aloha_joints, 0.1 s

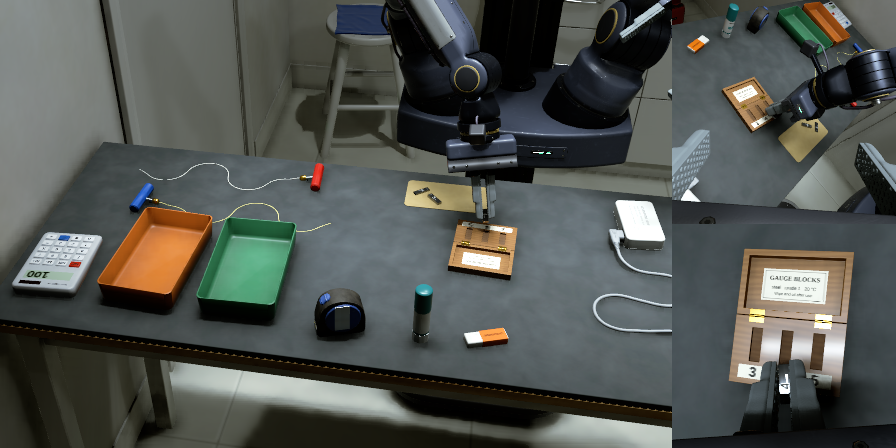R joints -7 35 18 113 118 -29 65, 476 -45 50, 36 18 -92, 12 -98 -14, 8. L joints 11 -7 0 108 38 67 115, 398 176 302, 33 -75 -57, -70 -60 38, 110. Torso joints 420. Camera 1650 -92 914, -78 -14 -61, -17 99 0
[0.196, -0.114, 0.004, 1.885, 0.657, 1.178, 2.010, 1.00, -0.124, 0.611, 0.314, 1.975, 2.064, -0.513, 1.141, 0.07, 0.420]

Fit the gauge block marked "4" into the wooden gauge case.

[0.196, -0.114, 0.004, 1.885, 0.657, 1.178, 2.010, 1.00, -0.178, 0.655, 0.268, 1.913, 2.074, -0.554, 1.283, 0.00, 0.420]
